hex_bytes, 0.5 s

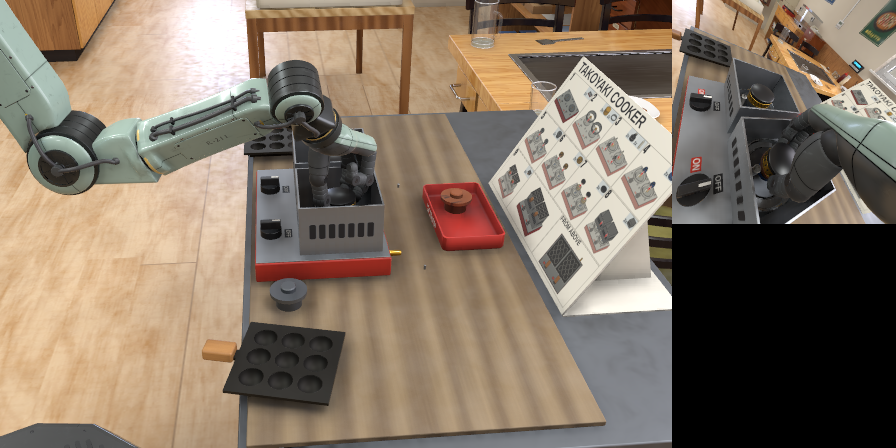R 3 604 1040, 0 100 0, 60 0 80, 48, tips 19 22 148, 31 89 150, 8 89 149, -13 50 71. Camera 719, 0 53 85, 100 0 0

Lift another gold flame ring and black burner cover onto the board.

7FD8035D5800800800B538008008008008008008008008007FF80B7E7
